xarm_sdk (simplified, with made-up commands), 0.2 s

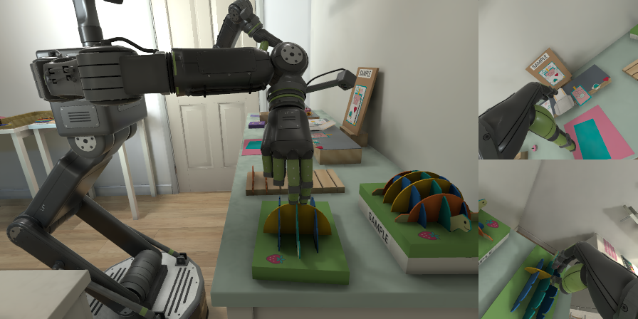R 581 -468 106, 0 1 -100, -6 -100 -1, 12, tips 15 33 124, 23 60 125, 6 59 125, -10 40 66, -22 39 60. L 576 132 285, 0 0 -100, -100 0 0, 96, tips 15 12 123, 21 -106 124, 4 -106 125, -13 -107 122, -28 -104 102. Camera 525 -885 312, -8 94 -33, 100 7 -7
right.set_servo_cartesian([580.7, -468.5, 105.5, -179.4, 0.2, -3.4])
right.set_gripper_position(102)
right.move_thumb(14.8, 33.0, 124.5)
right.move_index(23.3, 59.6, 125.5)
right.move_middle(6.1, 59.5, 125.4)
right.move_ring(-9.6, 40.2, 65.7)
right.move_little(-21.6, 38.6, 59.5)
left.set_servo_cartesian([576.0, 132.4, 284.9, 179.8, 0.1, -90.0])
left.set_gripper_position(850)
left.move_thumb(15.0, 12.0, 123.1)
left.move_index(21.1, -105.6, 124.2)
left.move_middle(4.0, -106.2, 125.3)
left.move_ring(-12.6, -106.9, 121.5)
left.move_little(-28.1, -104.4, 102.2)

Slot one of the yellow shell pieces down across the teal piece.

right.set_servo_cartesian([582.1, -444.7, 121.0, -179.4, 0.2, 2.6])
right.set_gripper_position(110)
right.move_thumb(15.8, 33.0, 124.5)
right.move_index(23.3, 59.7, 125.5)
right.move_ring(-9.8, 40.0, 65.0)
right.move_little(-21.4, 38.6, 59.6)
left.set_servo_cartesian([575.0, 133.2, 285.6, 179.9, 0.1, -90.0])
